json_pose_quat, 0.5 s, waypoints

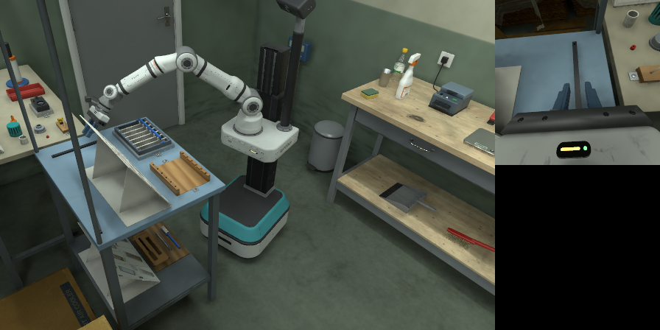R 700 -485 66, 67 -18 -72, -25 -97 0, 28. Base. Camera 1565 912 1071, -68 -41 -60, -56 83 7
{"arm": {"position": [0.700, -0.485, 0.066], "rotation": [0.047, 0.919, -0.119, 0.373], "gripper": 0.028}, "base": [0.000, 0.000, 0.000]}

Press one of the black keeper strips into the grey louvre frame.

{"arm": {"position": [0.744, -0.495, 0.031], "rotation": [0.049, 0.917, -0.119, 0.378]}}
